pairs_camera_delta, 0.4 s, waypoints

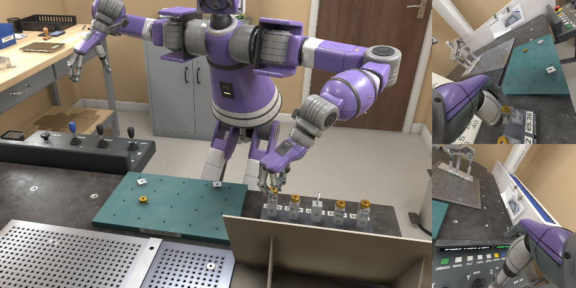R -403 -228 1295, 1 88 48, -73 34 -59, 96, tips 15 -12 123, 21 106 124, 4 106 125, -13 107 122. L 147 112 1006, 2 88 48, 91 -22 36, 14, tips 15 -32 124, 24 -60 126, 6 -61 125, -10 -42 56. Camera 695, -1 -87 -48

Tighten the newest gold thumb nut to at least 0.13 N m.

R: position x=+0 y=+0 z=+0 | L: position x=+0 y=+0 z=-1 rotation rx=+1.3 ry=+38.2 rz=+21.4 grip=-14 thumb thumb_x=+1 thumb_y=-14 thumb_z=-4 index index_x=-2 index_y=+8 index_z=-3 middle middle_x=+0 middle_y=+6 middle_z=-2 ring ring_x=+0 ring_y=+0 ring_z=+0
